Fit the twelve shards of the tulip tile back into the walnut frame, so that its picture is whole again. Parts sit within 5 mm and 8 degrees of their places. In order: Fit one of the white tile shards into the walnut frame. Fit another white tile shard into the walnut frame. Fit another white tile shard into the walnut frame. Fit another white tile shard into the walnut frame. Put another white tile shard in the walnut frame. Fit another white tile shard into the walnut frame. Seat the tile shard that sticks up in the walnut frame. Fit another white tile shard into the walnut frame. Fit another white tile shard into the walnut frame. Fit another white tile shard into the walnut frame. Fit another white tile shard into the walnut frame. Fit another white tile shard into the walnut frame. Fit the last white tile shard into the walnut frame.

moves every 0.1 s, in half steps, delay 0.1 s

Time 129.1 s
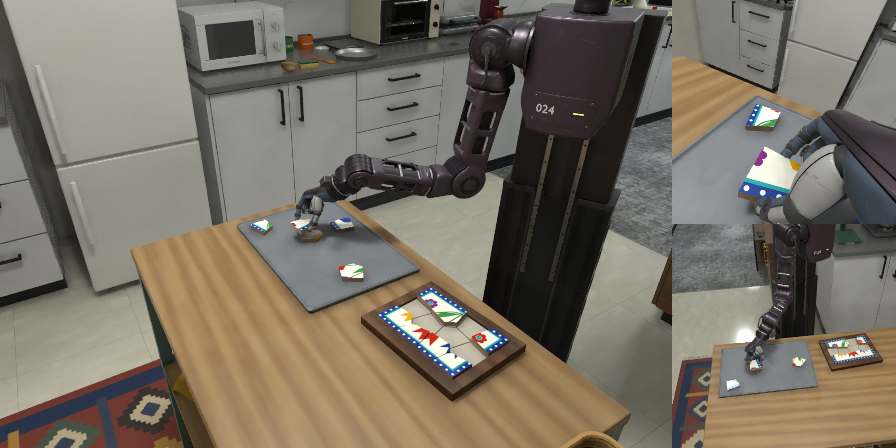C530 R478655521464587467432499573027t513511604i513564605m506537553r492534548l482534544e572630537

R520500441500432500500e493474624
R522504440498432499500e482468607
R525504439498434499500e478470580
R526502437498434499500
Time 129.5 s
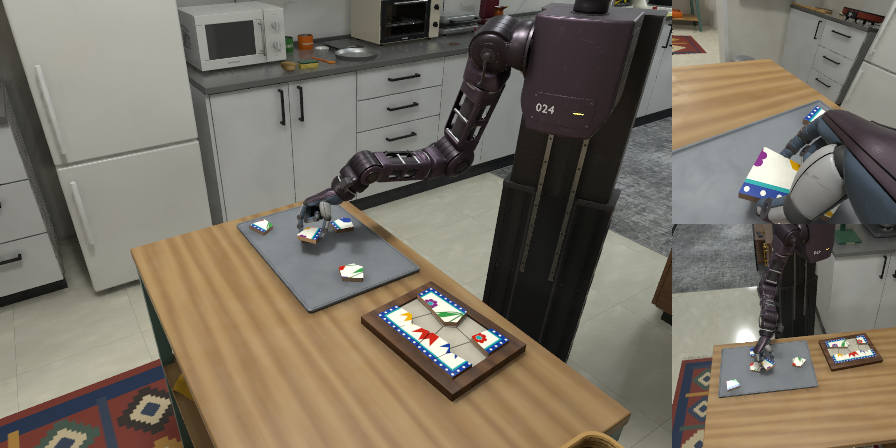C530 R483654508482587455407499536027t512511604i513564605m506537553r491535547l482535543e567624558

R526502435499434497500t501511499r500501499
R526502435499432497500
R528504436498432499500
R532504437500434500500
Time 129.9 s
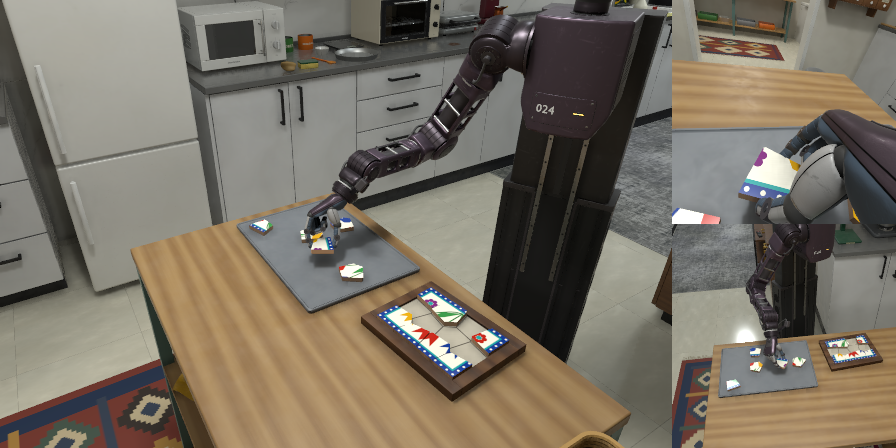C530 R490654495504587452400500491027t512511604i513564605m506537553r491536547l482535543e557617568

R535504436500434500500
R535504434501434498500
R536504437499434497500
R538504438499434497500
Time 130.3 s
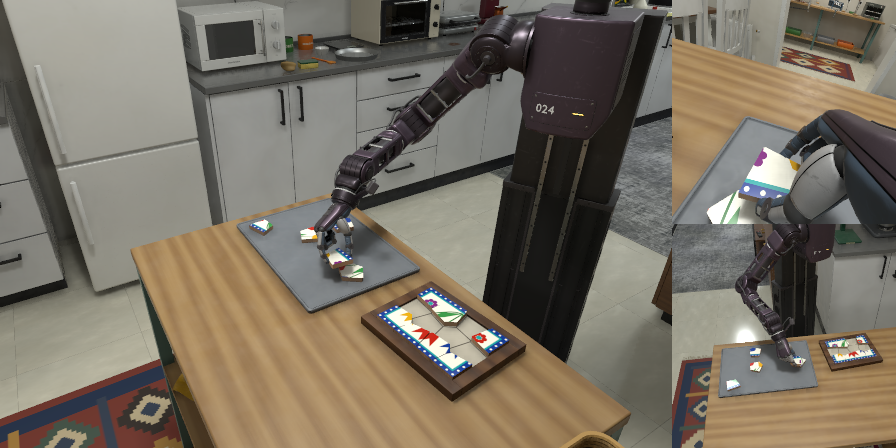C530 R499654481525588459415500448027t512511604i513564605m506537553r491536547l482535543e541607570

R539506440500434500500
R540506443500434500500
R543504446500434500500
R545504447500434500500
